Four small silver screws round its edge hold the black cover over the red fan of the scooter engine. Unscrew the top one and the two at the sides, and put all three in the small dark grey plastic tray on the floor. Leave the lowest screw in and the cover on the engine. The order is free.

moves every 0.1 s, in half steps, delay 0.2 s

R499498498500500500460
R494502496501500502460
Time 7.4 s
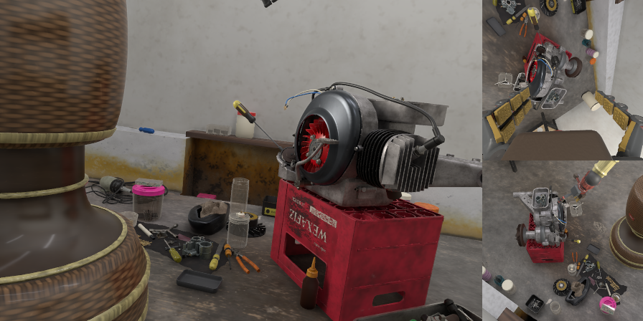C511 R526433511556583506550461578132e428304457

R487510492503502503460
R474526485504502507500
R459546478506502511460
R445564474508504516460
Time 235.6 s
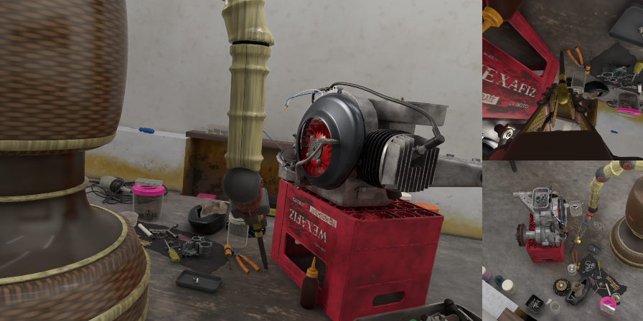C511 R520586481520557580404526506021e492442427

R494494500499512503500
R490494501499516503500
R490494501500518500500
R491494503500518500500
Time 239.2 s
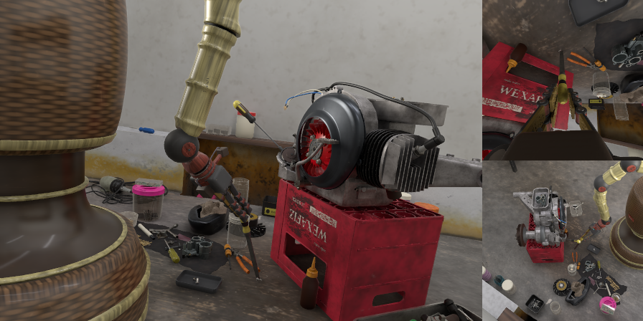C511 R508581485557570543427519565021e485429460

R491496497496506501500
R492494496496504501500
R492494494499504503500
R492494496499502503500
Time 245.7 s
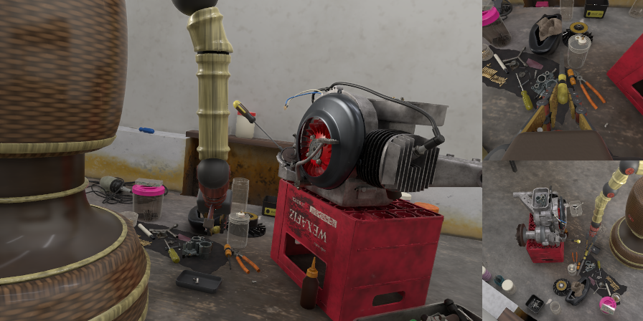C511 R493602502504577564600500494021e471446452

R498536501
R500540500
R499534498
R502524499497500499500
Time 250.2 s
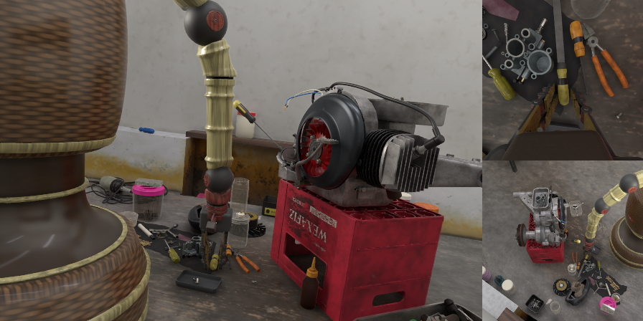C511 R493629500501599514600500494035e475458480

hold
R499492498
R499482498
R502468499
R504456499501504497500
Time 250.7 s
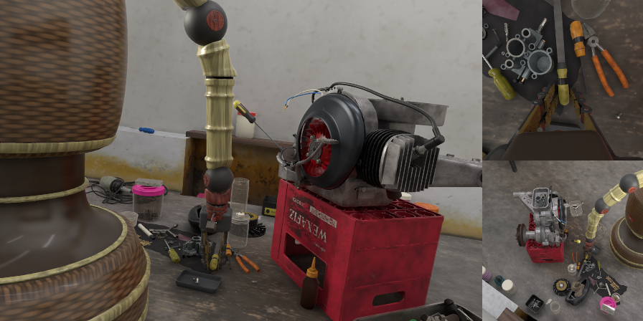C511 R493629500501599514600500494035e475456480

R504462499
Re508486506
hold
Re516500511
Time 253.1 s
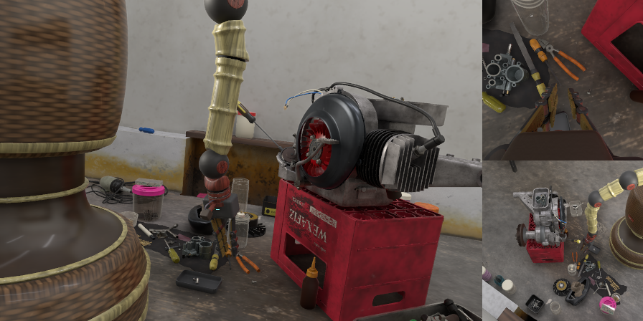C511 R505614494525595519587486454024e487444480

R539510479501532508500
R539518477498532513500
R541522476497530518500
R539520477497530518500
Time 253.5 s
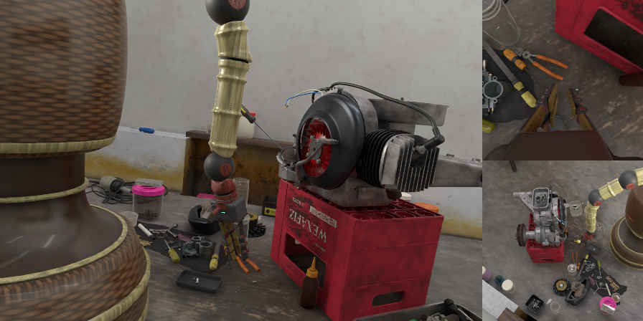C511 R514616489527595513574488434024e489446476

R536516480499526515500
R527512485498520513500
R517508488499514509500
R510502492499510504500
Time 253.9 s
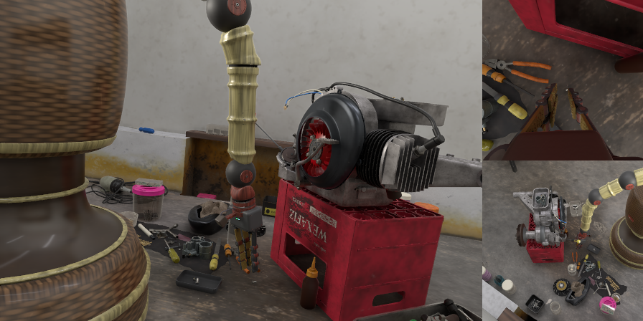C511 R522621485517598507560496420024e489451471

R504500494
hold
hold
hold
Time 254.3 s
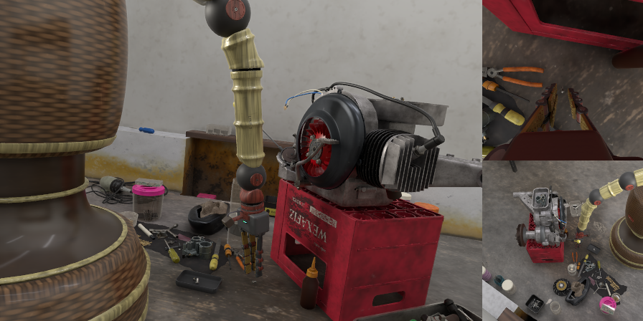C511 R524623484514599506555497417024e489453469

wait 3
R499494498
R501492497
hold
hold
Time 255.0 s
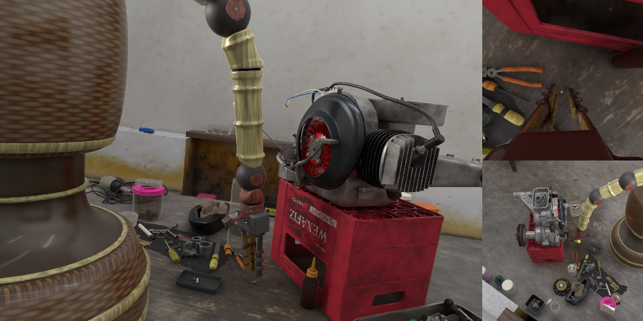C511 R524622484514599506555497417024e489452469

hold
R502504499499500503500
R504514501498500507500
R504518501497500505500
R500516500
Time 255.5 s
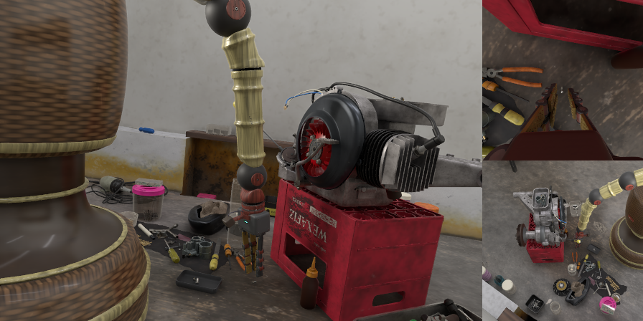C511 R524623484512599505555497417024e488455469

R500508500
hold
R500496500
hold
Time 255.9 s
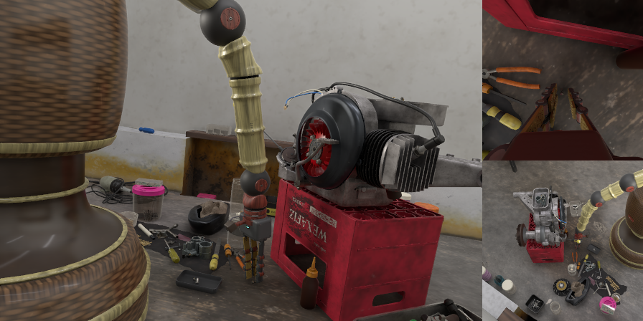C511 R525627484511599504555498417024e487458468

hold
hold
R500500500
R500504500
R500508500
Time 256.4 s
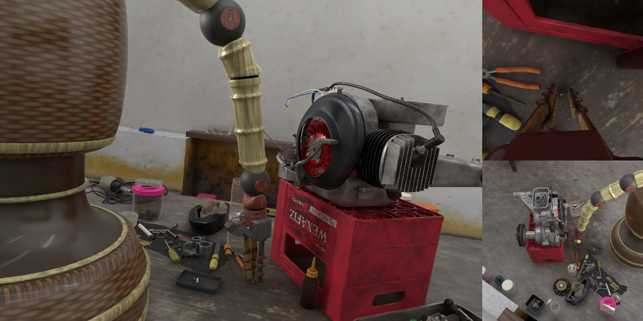C511 R525627484511599504555497417024e486458468

R500508500
R500508500
R500506500
R500496500
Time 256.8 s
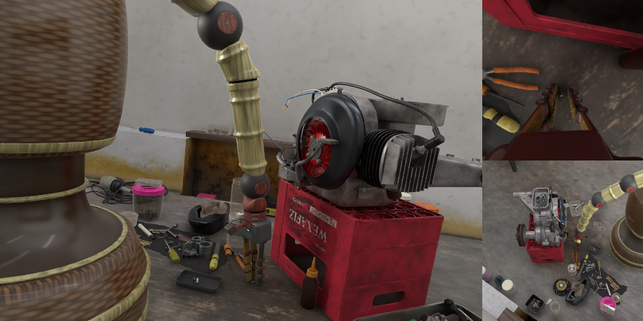C511 R525629484511599504556497417024e485462467

R499498498
hold
hold
hold
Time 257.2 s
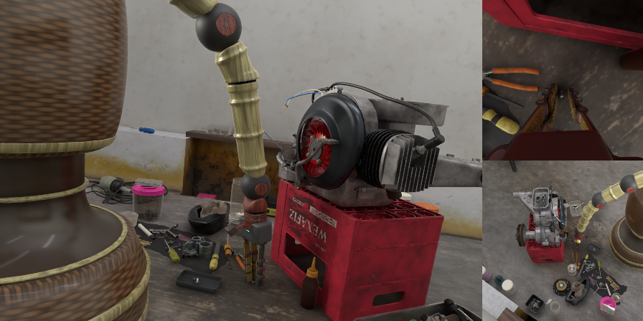C511 R525629484511599504556498417024e485462467

hold
R497500499
R494500500
R491500499500500500483
R491498499
hold
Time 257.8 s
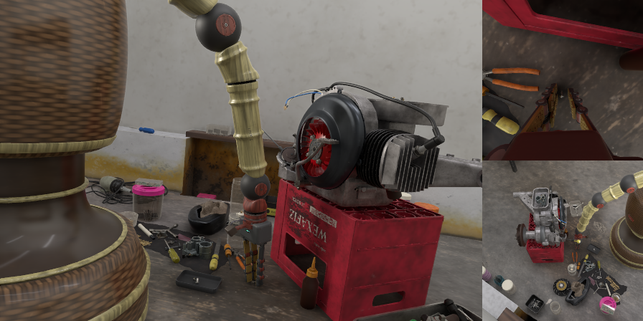C511 R525629484511599504556498417023e485462467

hold
R497498499
hold
hold
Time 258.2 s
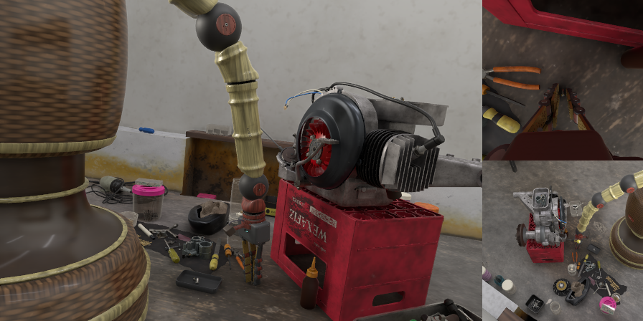C511 R524630484510599504555498417009e485462468

hold
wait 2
R500492500
R499488498
R497480499
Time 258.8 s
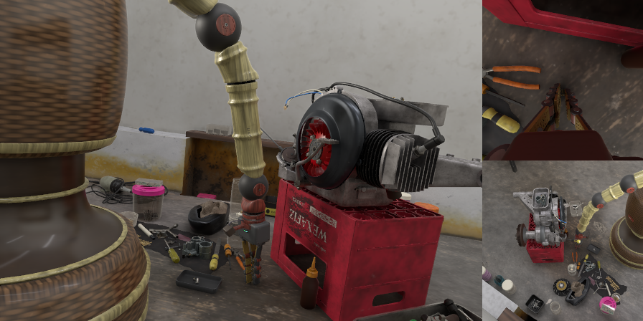C511 R524630484510599504556498417008e485461468

R495474497
R488466496
R474464492500504500500
R458466488502506499500
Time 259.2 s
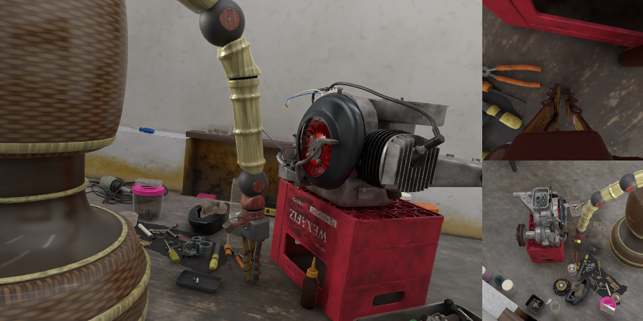C511 R523626483511599504556498417008e488455469

R446470484502506499500
R434478479502508499500
R429486477500510500500
R425496476499510504500
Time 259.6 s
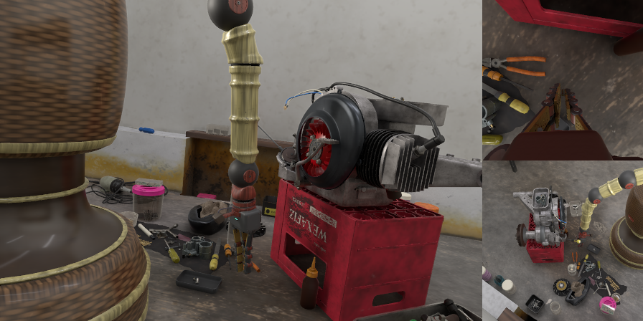C511 R513619481512599505552498415008e491446471

R429500477500510506500
R437504481500508506500
R446506484498506507500
R465504488499506504500
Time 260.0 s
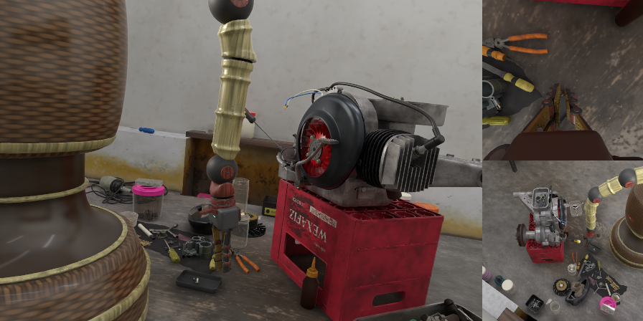C511 R498619476509599504545499411008e490445472

R479502492
R488500496
hold
R500496500498500501500
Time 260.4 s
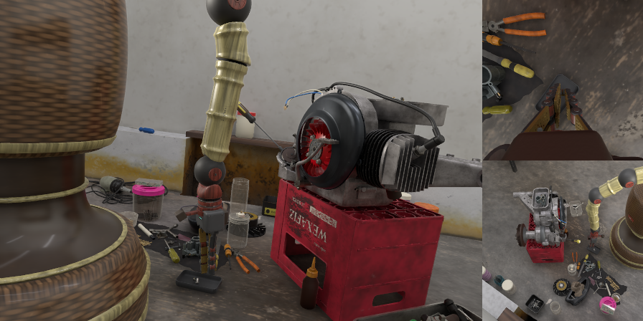C511 R491620473507600504542500409008e489446472

Re473500488
hold
Re474502485
hold
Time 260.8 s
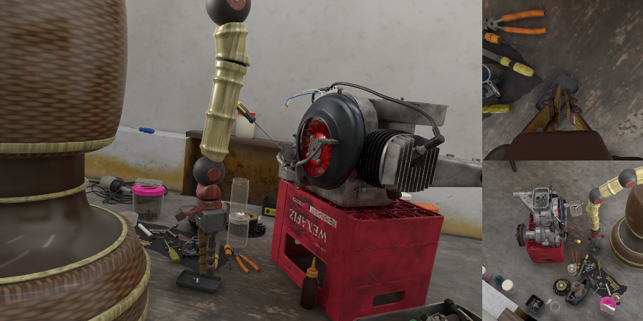C511 R491620473507600503542500409008e489446473

hold
R502506499503514501500
R504514499503526501500
R505520496503532501500
R505522496502530499500
R501520497502520499500
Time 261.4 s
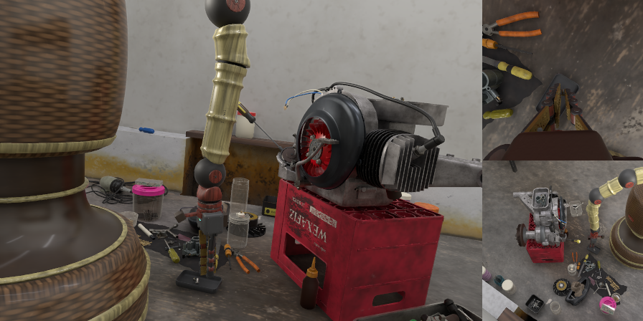C511 R491623473506600503531501405008e488449471

R499518498
R503512501
R500508500
hold
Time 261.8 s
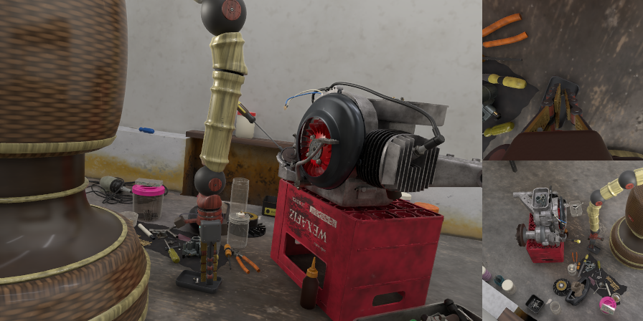C511 R492628473507600503519502402008e486454470

hold
hold
R497498499500500500509
hold
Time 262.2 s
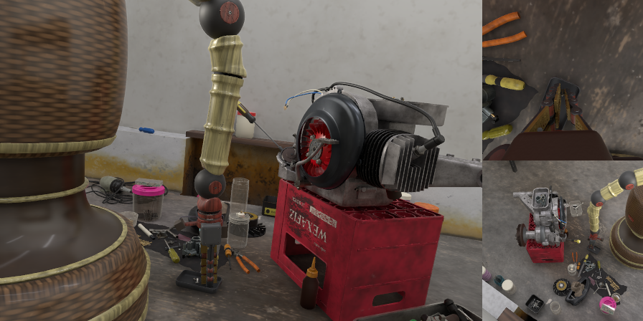C511 R492628473507600503519502402008e486455470

hold
hold
hold
R503496501
hold
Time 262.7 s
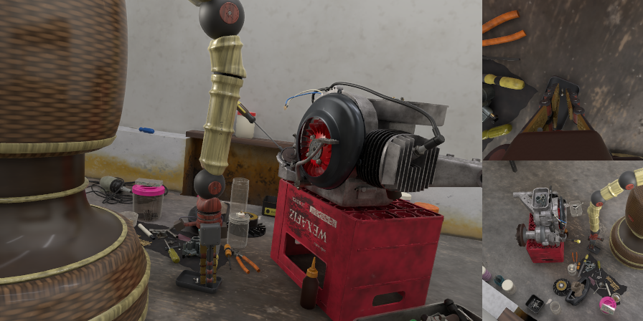C511 R492629473506600503519502402017e486455470

hold
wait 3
R500490500
R500482500
R500470500
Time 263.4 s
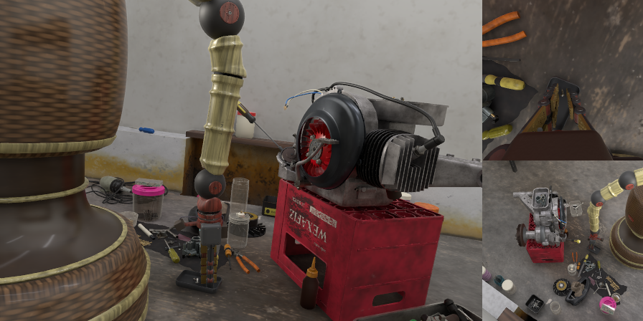C511 R492628473506600503519502402017e486454470

R503456501499500498523
R503440501501500497500
R505428503503500495500
R509418503502500493500
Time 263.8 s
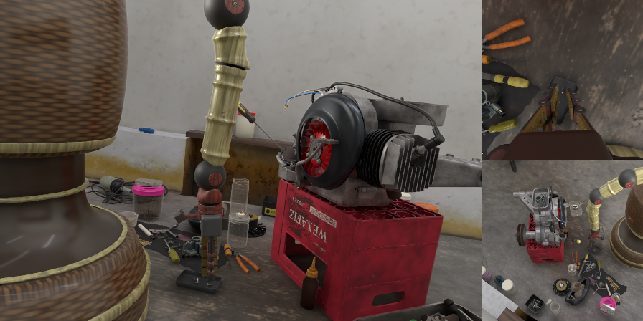C511 R492619473508600504519502402017e489446472

R510416505504500492500
R510422505504500492500
R508436504502500493500
R507454502501500496500
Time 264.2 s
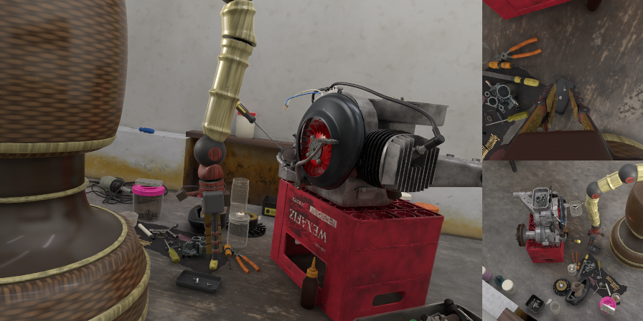C511 R494603474513599506519504402038e494430473

R505470503501500497500
R500484500
hold
hold
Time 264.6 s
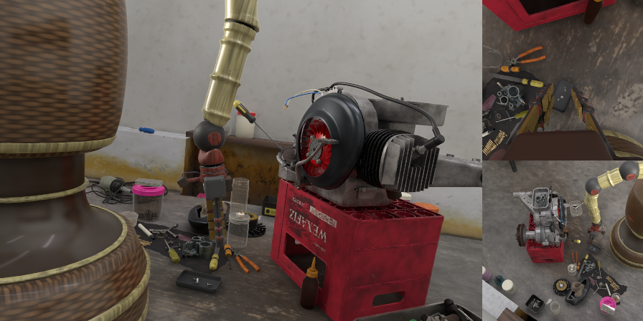C511 R495596474516598507519504402040e495423474

R500498500
hold
hold
hold
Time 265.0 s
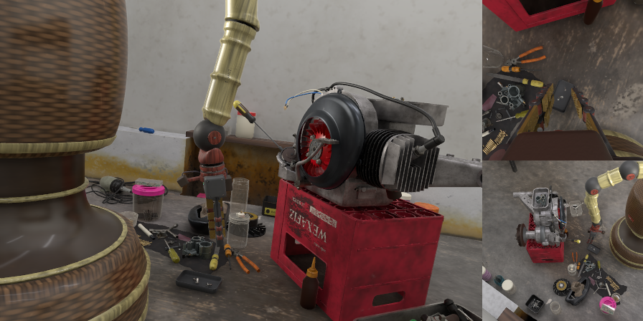C511 R495596474516599507519504402040e495423474

hold
hold
hold
hold
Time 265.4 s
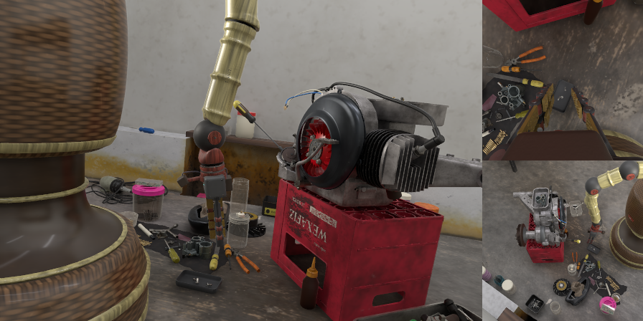C511 R495596474516599507519504402040e495423474

done
